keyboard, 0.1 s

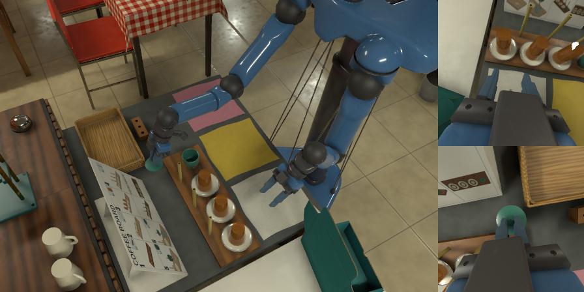R -213 1250 848, -28 95 -15, -47 0 88, 16. L 206 1178 654, -59 74 -32, -47 0 88, 51. Base. Camera 2130, 2 81 59, 100 -3 0

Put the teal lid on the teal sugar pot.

R> d7 r11 w5 x5
